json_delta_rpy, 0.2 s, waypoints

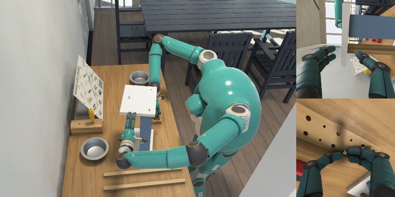R 343 -209 32, -1 0 -100, -48 88 0, 11, tips 0 -15 129, 12 14 131, -12 14 130. L 508 135 369, -22 -98 0, 0 0 -100, 49, tips 0 33 145, 12 -33 147, -12 -32 147. Base. Camera 566 958 1283, -11 -72 -68, -99 12 4

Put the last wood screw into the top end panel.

{"right": {"position": {"x": 0.8, "y": -0.7, "z": -0.1}, "thumb": {"thumb_x": 0.0, "thumb_y": -0.1, "thumb_z": 0.7}, "index": {"index_x": 0.0, "index_y": 0.8, "index_z": 0.1}, "middle": {"middle_x": 0.0, "middle_y": -0.1, "middle_z": 0.1}}, "left": {"position": {"x": 0.0, "y": -0.1, "z": -0.2}, "thumb": {"thumb_x": 0.0, "thumb_y": -0.2, "thumb_z": -0.2}, "index": {"index_x": 0.0, "index_y": 0.2, "index_z": 0.1}, "middle": {"middle_x": 0.0, "middle_y": -0.3, "middle_z": 0.1}}}
